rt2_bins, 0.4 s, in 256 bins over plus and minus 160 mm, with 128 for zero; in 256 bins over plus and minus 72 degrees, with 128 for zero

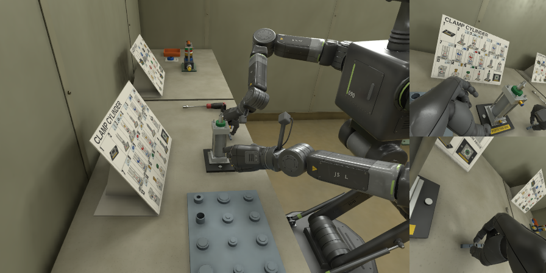R 471 -196 25, -14 -22 -97, 86 -51 -1, 0, tips 15 37 124, 16 58 125, 6 44 69, -9 41 61, -21 40 56. L 509 114 145, -1 -85 -53, -100 1 0, 40, tips 15 -9 124, 15 -85 125, 7 -44 74, -10 -41 66, -21 -39 60. Base. Camera 682 778 614, -9 -85 -53, -100 9 2

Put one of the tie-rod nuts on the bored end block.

0 128 128 131 128 128 128 255 128 128 128 128 128 128 128 128 128 128 128 128 128 128 128 128 128 128 128 128 128 148 128 128 128 128 128 128 128 128 128 128 128 128 128 128 128 128 128 128
